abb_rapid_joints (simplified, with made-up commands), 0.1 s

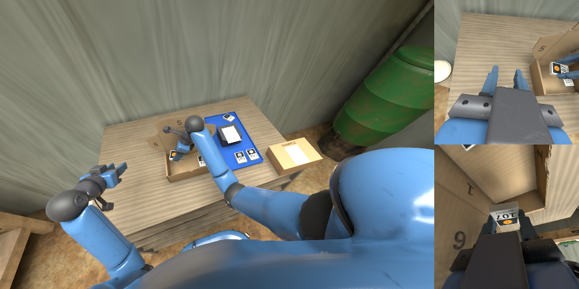R joints -20 26 104 25 -109 138, 542 49 910, 13 48 -87, -97 26 0, 49. L joints 21 -1 145 25 -94 -17, 490 272 987, 81 -14 -58, -17 -98 0, 36. Torso joints 577. Base. Head -17 52. Camera 102 -22 1496, 59 -18 -79, -29 -96 0
T_ROB_R: MoveAbsJ [-20.0,25.9,103.6,25.4,-109.4,137.9], v10, fine, tool0;
T_ROB_R: g_MoveTo 49.4;
T_ROB_L: MoveAbsJ [20.9,-0.6,145.3,24.9,-93.8,-17.3], v10, fine, tool0;
T_ROB_L: g_MoveTo 36.3;
Set_torso [576.9];
Set_base [0.0,0.0,0.0];
Set_head [-17.1,52.0];

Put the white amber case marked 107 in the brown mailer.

T_ROB_R: MoveAbsJ [-20.0,25.0,102.8,25.2,-107.9,137.2], v40, fine, tool0;
T_ROB_R: g_MoveTo 45.7;
Set_base [0.1,-0.2,0.0];
